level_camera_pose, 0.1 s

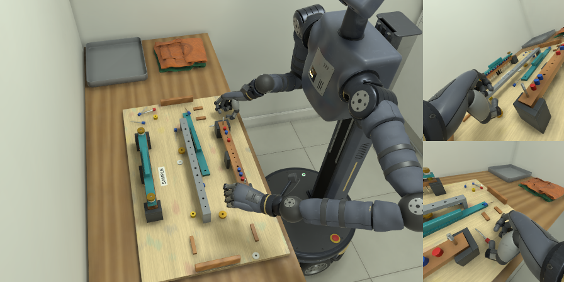R 61 1097 1112, -33 87 -37, -75 0 67, 13, tips 18 27 106, 18 67 108, 6 44 74, -10 41 66, -22 39 60. L 80 1040 688, -41 84 35, 82 51 -27, 9, tips 17 -30 107, 18 -64 108, 6 -43 74, -10 -40 66, -21 -40 59. Base. Camera 1143, 1 75 67, 100 -1 0
R515774528467587463425500567013t500500500i500500500m500500500r500500500l500500500 L520760422459584535582551473009t500500500i500500500m500500500r500500500l500500500 B500500500

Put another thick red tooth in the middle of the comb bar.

R515777528467587463425500567013
